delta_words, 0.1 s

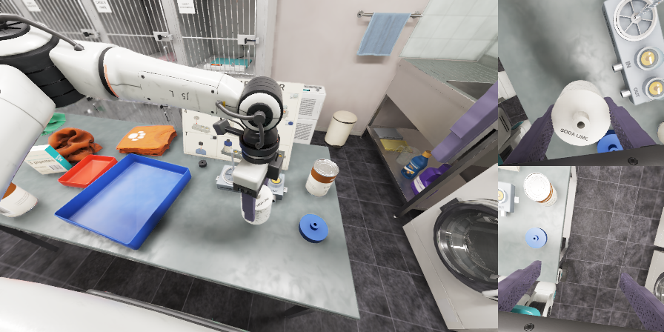R 371 169 182, 0 100 0, 98 0 -21, 128. L 19 367 233, 1 100 0, 41 0 91, 75. Base. Camera 504, 0 71 70, 100 0 0

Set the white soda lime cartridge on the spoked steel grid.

R right 0 L left 18 up 34 away 43 tipaway 1 cw 14 close 14 B500500500
